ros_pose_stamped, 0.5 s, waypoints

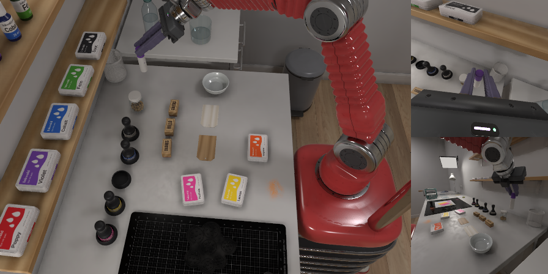R 709 -279 214, 76 23 -61, 29 -96 -1, 24. Camera 413 553 975, 6 -55 -83, -100 -9 -1
pose: {position: {x: 0.7086, y: -0.2785, z: 0.2138}, orientation: {x: -0.888, y: -0.128, z: -0.436, w: 0.068}}
gripper: {position: 0.0239}

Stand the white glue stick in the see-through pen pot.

pose: {position: {x: 0.7743, y: -0.3613, z: 0.2098}, orientation: {x: -0.895, y: -0.055, z: -0.442, w: 0.031}}
gripper: {position: 0.0000}
